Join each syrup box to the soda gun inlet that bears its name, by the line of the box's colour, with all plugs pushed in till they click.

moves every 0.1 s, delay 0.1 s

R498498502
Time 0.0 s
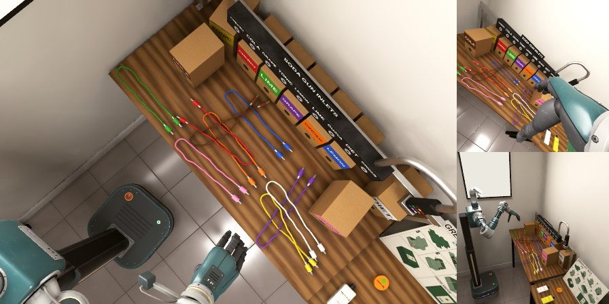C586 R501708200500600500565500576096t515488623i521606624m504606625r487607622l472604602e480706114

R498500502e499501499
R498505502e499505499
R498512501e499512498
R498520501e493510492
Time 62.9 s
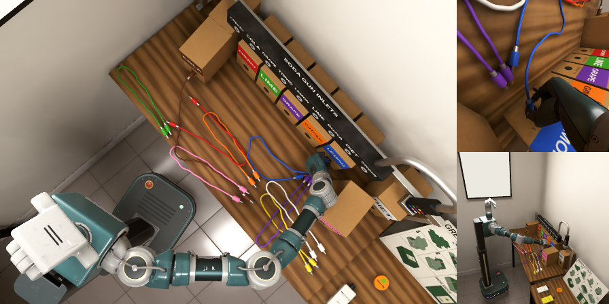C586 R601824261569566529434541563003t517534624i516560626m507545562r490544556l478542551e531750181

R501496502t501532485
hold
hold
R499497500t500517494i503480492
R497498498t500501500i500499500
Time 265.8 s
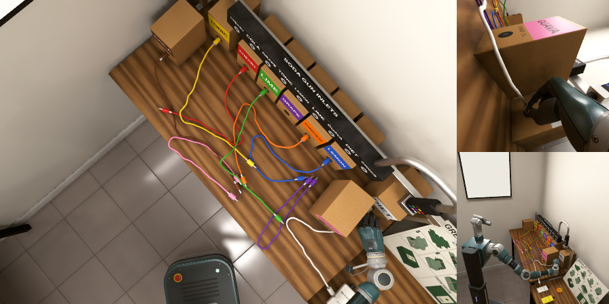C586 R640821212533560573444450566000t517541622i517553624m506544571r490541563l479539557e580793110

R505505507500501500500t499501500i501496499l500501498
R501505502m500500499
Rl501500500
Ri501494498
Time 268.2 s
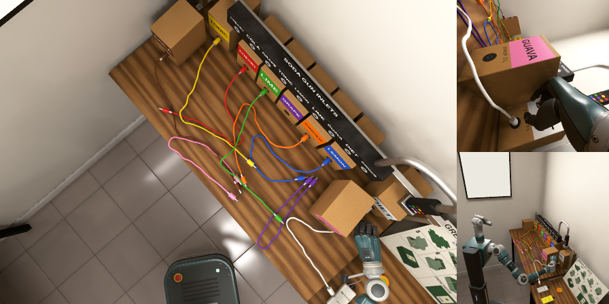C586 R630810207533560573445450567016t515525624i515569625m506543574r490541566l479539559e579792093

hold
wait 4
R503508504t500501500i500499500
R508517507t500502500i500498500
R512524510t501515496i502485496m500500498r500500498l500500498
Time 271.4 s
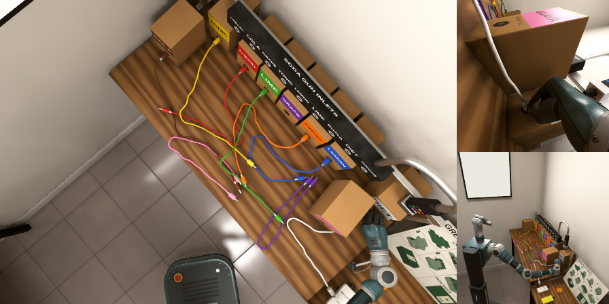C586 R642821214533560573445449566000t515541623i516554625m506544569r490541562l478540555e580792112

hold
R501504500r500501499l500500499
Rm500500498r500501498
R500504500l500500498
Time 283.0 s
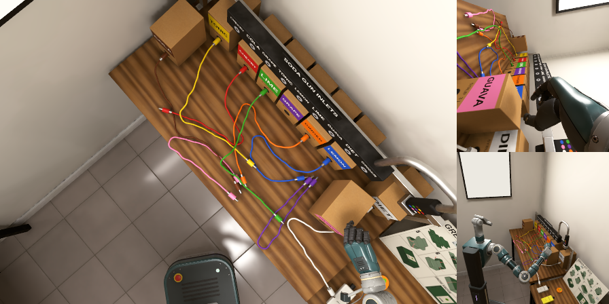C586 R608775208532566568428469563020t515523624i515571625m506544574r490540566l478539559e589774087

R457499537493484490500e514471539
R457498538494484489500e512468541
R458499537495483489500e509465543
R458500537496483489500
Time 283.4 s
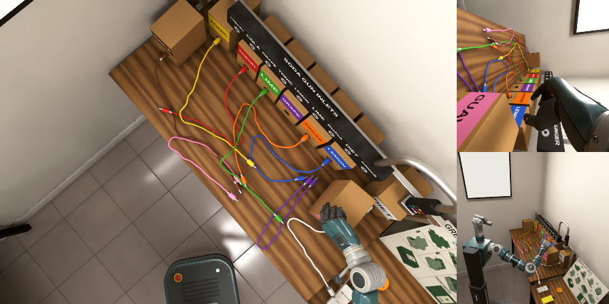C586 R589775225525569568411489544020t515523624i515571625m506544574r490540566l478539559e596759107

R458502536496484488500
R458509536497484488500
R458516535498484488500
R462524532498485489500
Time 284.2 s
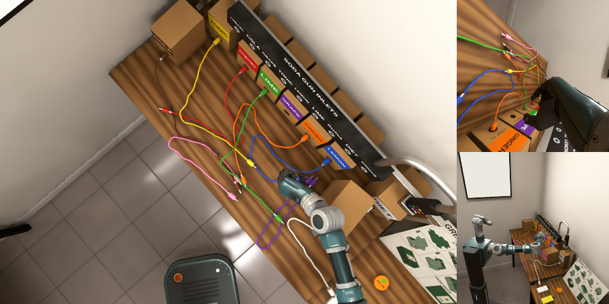C586 R560789252518568571402519506020t515523624i515571625m506544574r490540566l478539559e589731141

R496503500500499499500
hold
hold
hold
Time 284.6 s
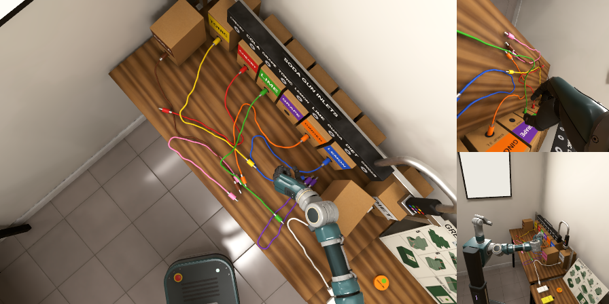C586 R559790253517568571402521504020t515523624i515571625m506544574r490540566l478539559e588730142

hold
R499498498
R499497497
hold
hold
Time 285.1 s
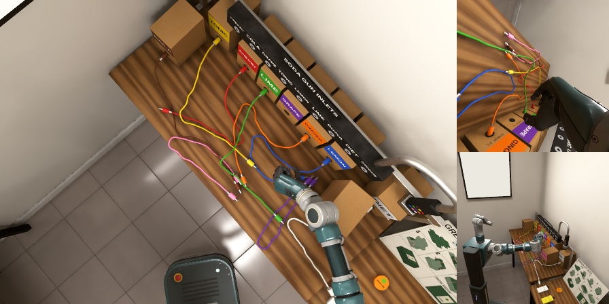C586 R559790253517568571402520504020t515523624i515571625m506544574r490540566l478539559e588730142

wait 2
B502503497
B506507492
B512513485
B517518479
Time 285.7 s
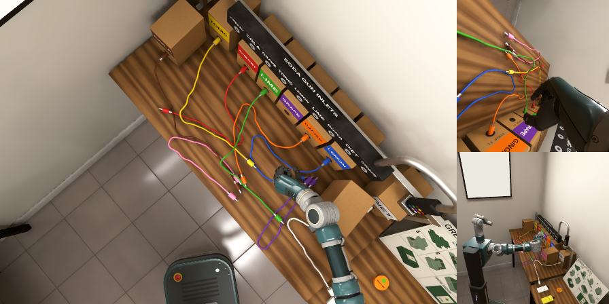C586 R559790253518568571402520505020t515523624i515571625m506544574r490540566l478539559e587730142

B521524473
B525528467
B529532462
B533536457
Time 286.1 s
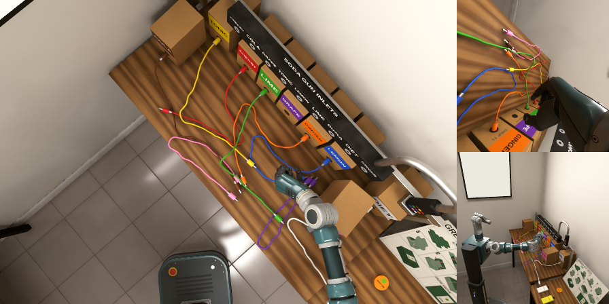C586 R561790253523568570403521512020t515523624i515571625m506544574r490540566l478539559e581730140

B537540452
B541544447
B545547443
B547549440
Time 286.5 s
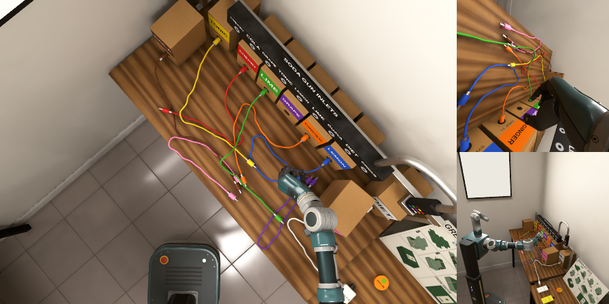C586 R565790252532568566405521525020t515523624i515571625m506544574r490540566l478539559e570730137

B549551438
B551553435
B553555433
B554556432
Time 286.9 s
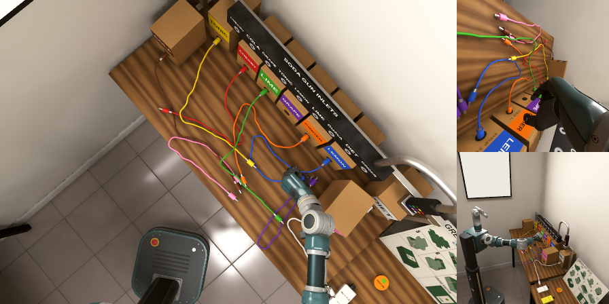C586 R570790250544568558412521543020t515523624i515571625m506544574r490540566l478539559e551730137

B555557432
B555556431
B555556431
B553555432
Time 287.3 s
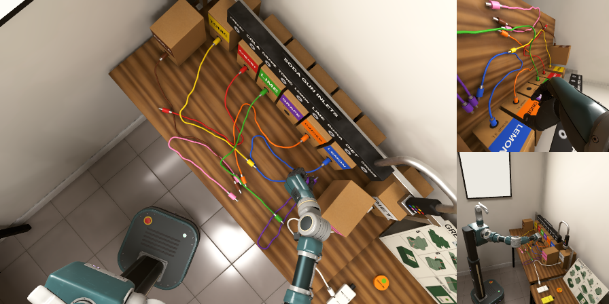C586 R574790247555568549422521559020t515523624i515571625m506544574r490540566l478539559e534730140

B552554434
B550552436
B548550439
B545548443
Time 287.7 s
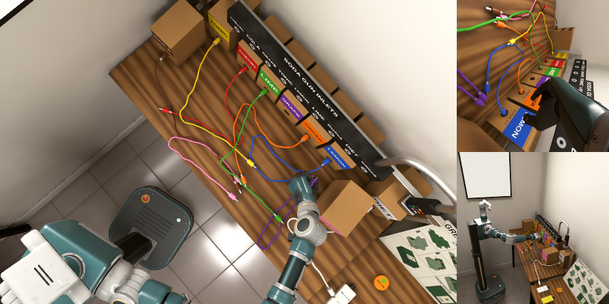C586 R578790244563568538434521572020t515523624i515571625m506544574r490540566l478539559e519730145

B542545447
B538541451
B535537455
B531533460
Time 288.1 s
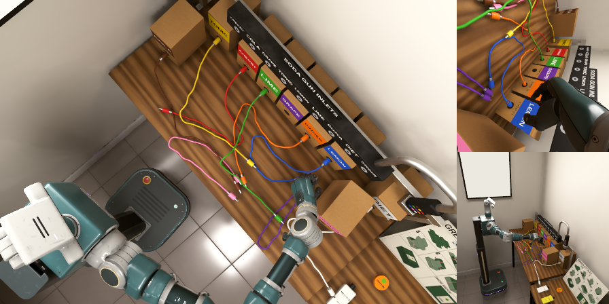C586 R580790241567568529444521580020t515523624i515571625m506544574r490540566l478539559e510730150

B527529465
B522524471
B517520477
B512515483
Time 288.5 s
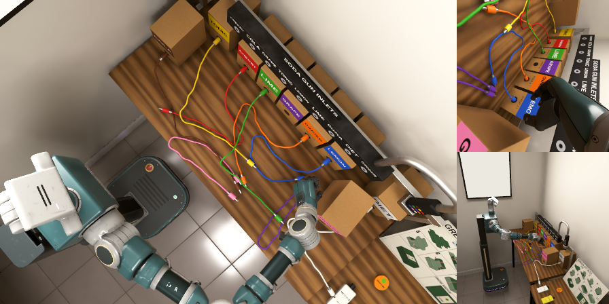C586 R582790238570568522453521586020t515523624i515571625m506544574r490540566l478539559e502730156

B507509489
hold
hold
hold
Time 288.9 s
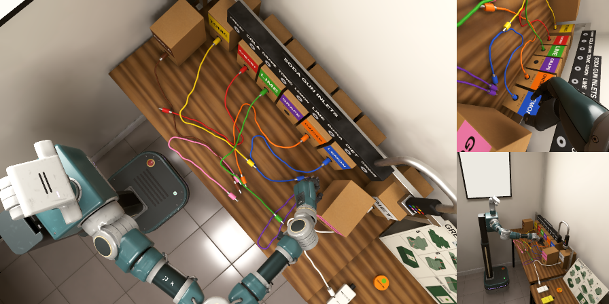C586 R582790237571568520456521587020t515523624i515571625m506544574r490540566l478539559e500730157

hold
hold
hold
R498499500e500505499
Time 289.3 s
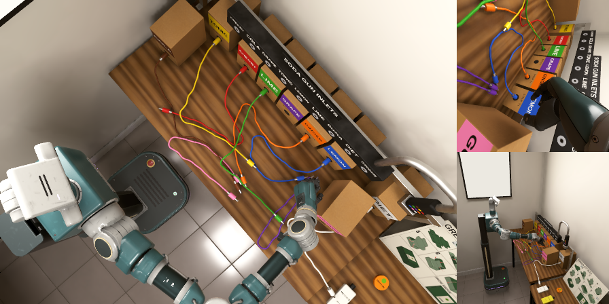C586 R583790237570568520456520587020t515523624i515571625m506544574r490540566l478539559e500730157

Re500509498
Re501513498
hold
Re500507499
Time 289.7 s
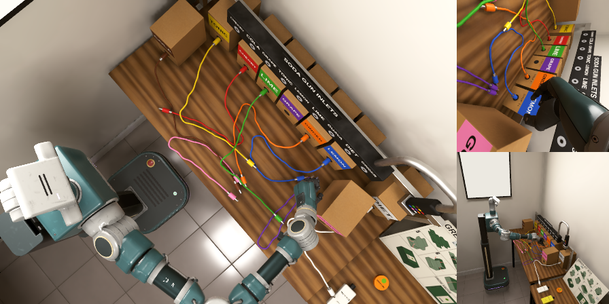C586 R583790237570568520456521587020t515523624i515571625m506544574r490540566l478539559e500733156

hold
hold
hold
R486494502
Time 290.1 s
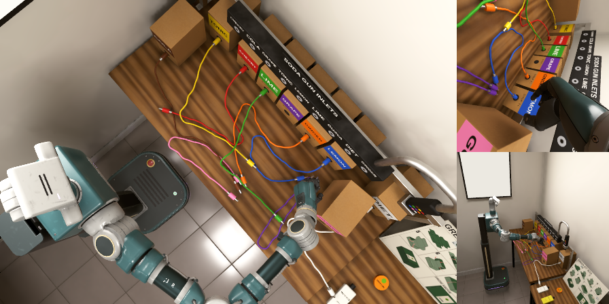C586 R583790237570568520456521587020t515523624i515571625m506544574r490540566l478539559e500735156

R472488504e489499486
R457482506e483501479
R451480508
R456484507
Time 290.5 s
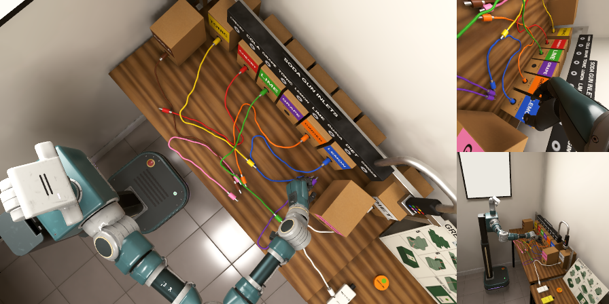C586 R574786238571568520456521587020t515523624i515571625m506544574r490540566l478539559e496735151

R469489505
R484494503
hold
hold
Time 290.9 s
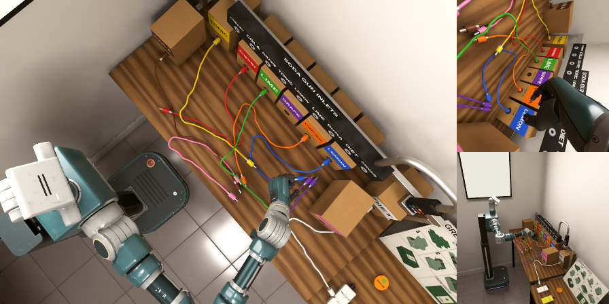C586 R561781241571568520456521587020t515523624i515571625m506544574r490540566l478539559e492738145

R498499500
hold
hold
R500499498500501499500
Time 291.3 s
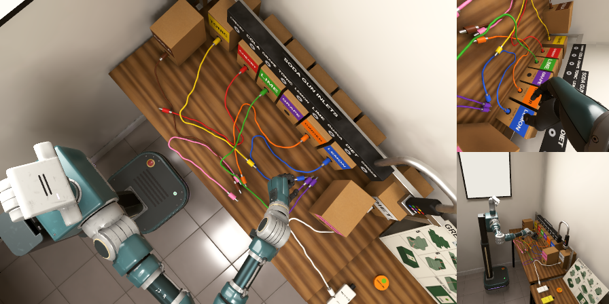C586 R561781240571568520456520587020t515523624i515571625m506544574r490540566l478539559e491739145

R501499493
R503499487499502499500
R505500483499503499500
R506501480499504499500
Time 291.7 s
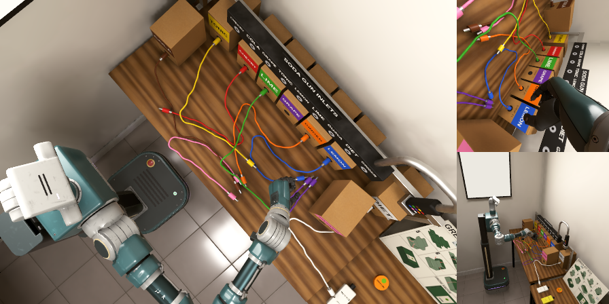C586 R562781237572567518458522588020t515523624i515571625m506544574r490540566l478539559e490740144

R506503478499504499500
R505505478499504499500
R504507480
R503510483500502500500e493537499
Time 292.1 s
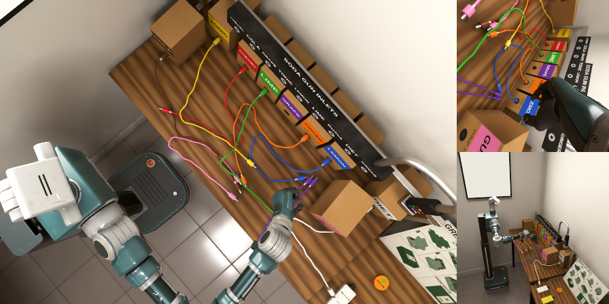C586 R565783227573567513463523590020t515523624i515571625m506544574r490540566l478539559e486746140

R502512489500502501500e495543502
R501515497501501501500e498549508
R499517505501499502500e500547512
R498514511501498501500e503537515
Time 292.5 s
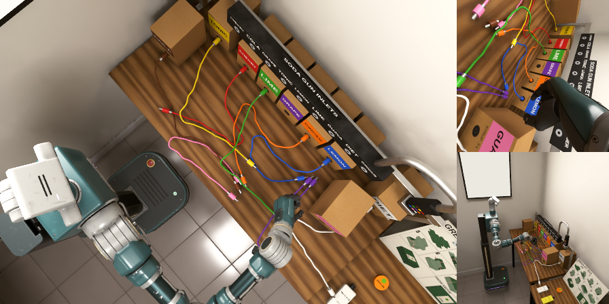C586 R566788223573567512464522591020t515523624i515571625m506544574r490540566l478539559e484758141

R497511517500497501500e505532517
R496509522500495501500e508529521
R496506525501494500500e509526522
R496504526501495500500e509521522
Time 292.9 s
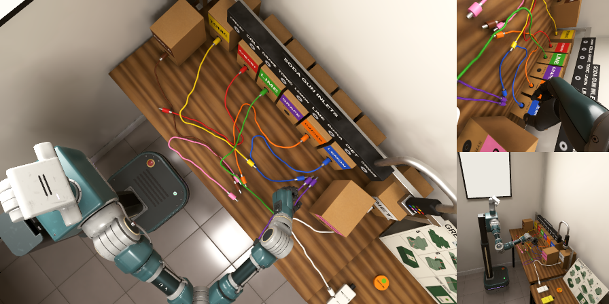C586 R566793231571569517459521589020t515523624i515571625m506544574r490540566l478539559e487772148

R496502526500495500500e509517521
R496500524500495499500e509513520
R496499520500496499500e507510516
R496498515500497499500e505507512
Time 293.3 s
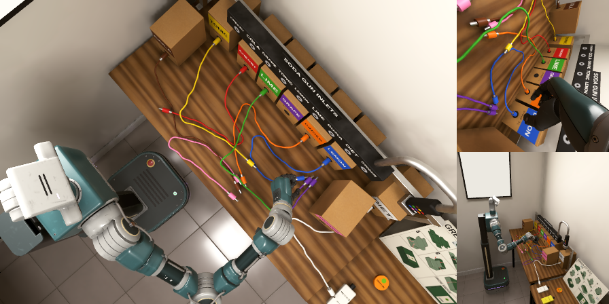C586 R565794241570568522453521586020t515523624i515571625m506544574r490540566l478539559e490779156

R497498509
R498499504500499500500
hold
hold
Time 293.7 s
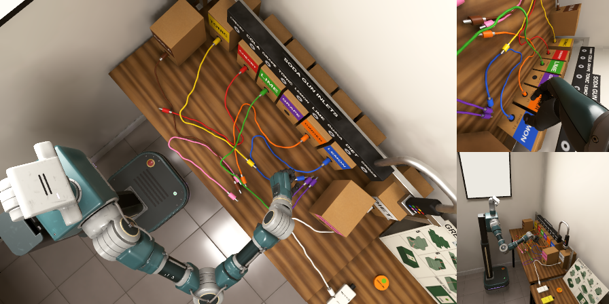C586 R564793244569568523451521585020t515523624i515571625m506544574r490540566l478539559e492781160

hold
hold
hold
R498500499
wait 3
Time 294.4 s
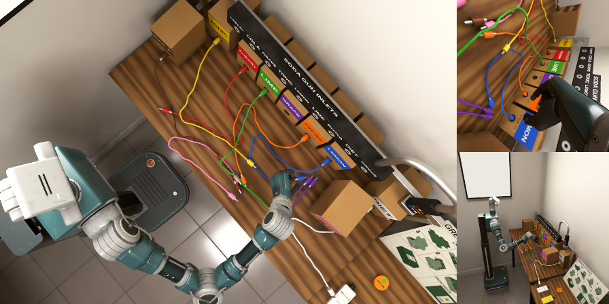C586 R564794244569568523451521585020t515523624i515571625m506544574r490540566l478539559e492781160

R506506503
R514514506
R523525509
R529531511
R532535512
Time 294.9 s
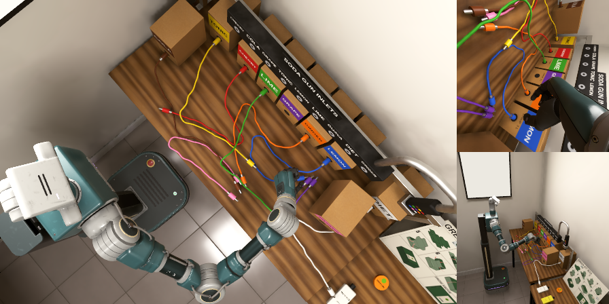C586 R571801246569568523451521585020t515523624i515571625m506544574r490540566l478539559e494784167

R531536511
R526537508500500499500
R521536504
R513529500
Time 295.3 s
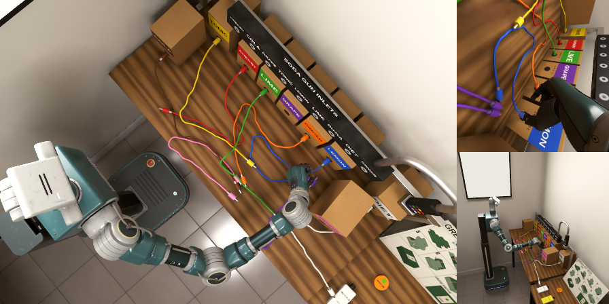C586 R583814250569568523451521585020t515523624i515571625m506544574r490540566l478539559e497788176

R506520498
R501510498
R499503499
hold
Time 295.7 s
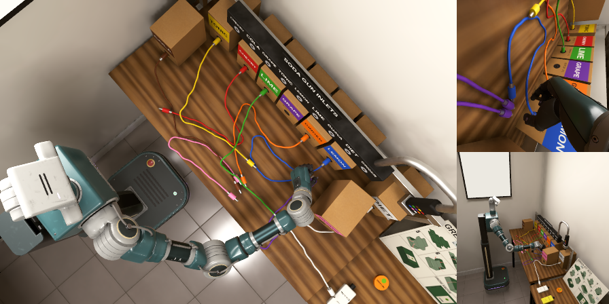C586 R587824249569568523451521585020t515523624i515571625m506544574r490540566l478539559e497790180

R498500500
hold
hold
hold
R497501489501499498500
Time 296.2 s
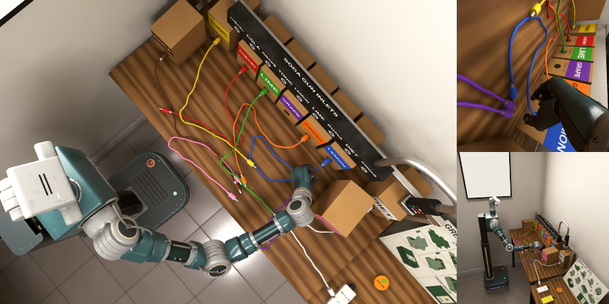C586 R587824249570568523451521585020t515523624i515571625m506544574r490540566l478539559e497790180

R496504477502498497500
R495507466503498496500
R495509464503497495500
R494511465503497495500
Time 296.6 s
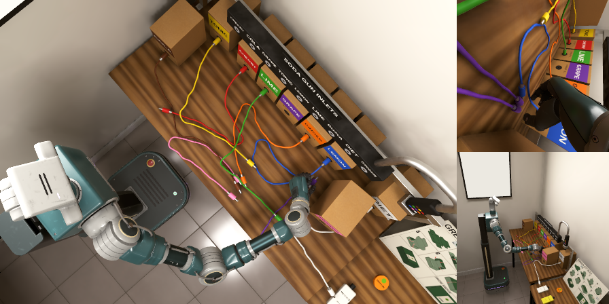C586 R586826240572564527450521584020t515523624i515572625m506544574r490540566l478539559e494791174

R495512469503497496500
R497514483
R498515498500500499500
R499510510
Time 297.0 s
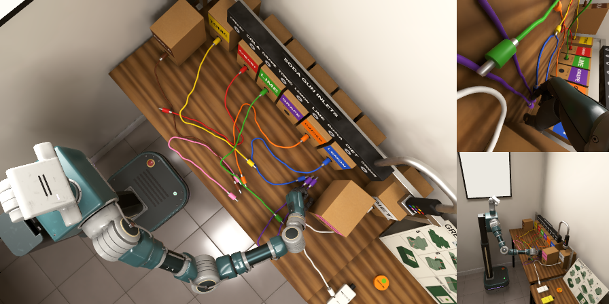C586 R584832230574560531448520583020t515523624i515571625m506544574r490540566l478539559e488794168

R500504514
R503502515
R506502514
R509502513i500503501
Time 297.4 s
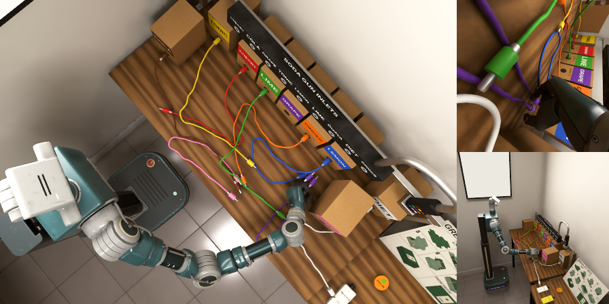C586 R586833235574560531449520583019t515523624i515569625m506544574r490540566l478539559e490794172

R510502512i500504501
R511502511
R509503510i500504500
R506503507
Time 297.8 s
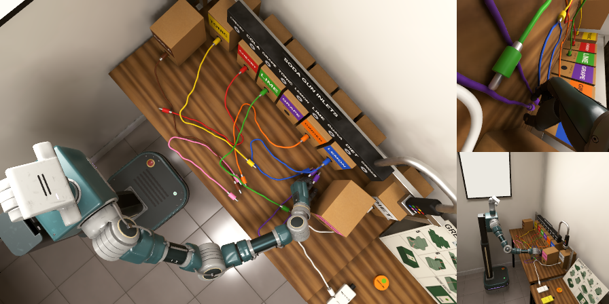C586 R590833239574560531448520583019t515523624i515570626m506544574r490540566l478539559e493794177

hold
hold
Ri500504501
hold
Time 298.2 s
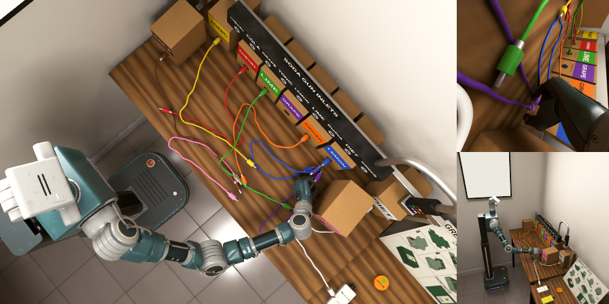C586 R591833240574560531449520583020t515523624i515571625m506544574r490540566l478539559e494793180

hold
Ri501503501
hold
hold
Ri501503500
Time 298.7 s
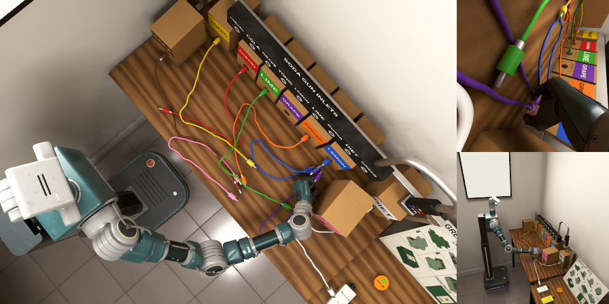C586 R591833240574560531449520583020t515523624i515571626m506544574r490540566l478539559e494793180

hold
Rt500505500i500495500
R499502501
R500501501t500505500i500495500
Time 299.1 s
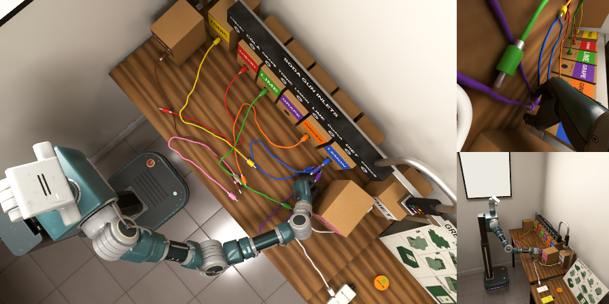C586 R591833240574560531448520583017t515525624i514569626m506544574r490540566l478539559e494793180

R501501502t500504500i501494500
R501501502t500504500i501494500
Rt500504500i501494500
Rt500504500i501494500
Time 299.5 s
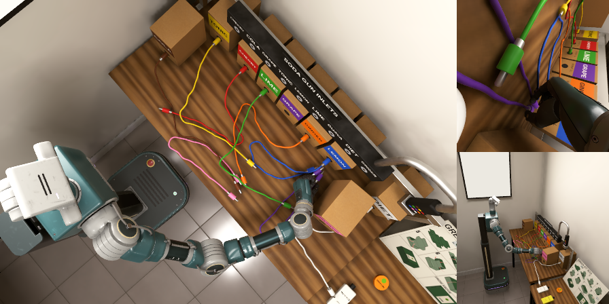C586 R592833241574560531448520583008t515530624i515563626m506544574r490540566l478539559e495793181

R499501500t500504500i501493500
R496501497500500500500t500504500i501493500
R490500491501500501500t500504500i501493500
R484499485501500503500t500505500i501493499
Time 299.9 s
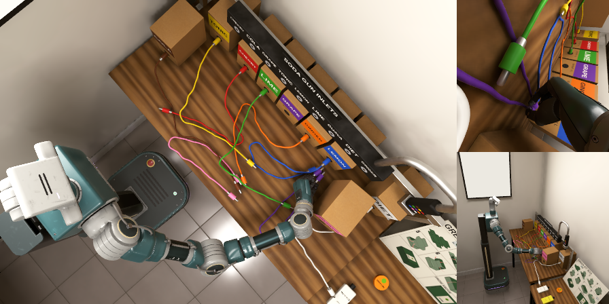C586 R591834239573560531448520583000t514535624i516555626m506544574r490540566l478539559e494794179

R480499481502500503500t501505500i501493498
R481499482502500503500t501506500i501494498
R483499484502500503500t501507499
R488499489t501509499
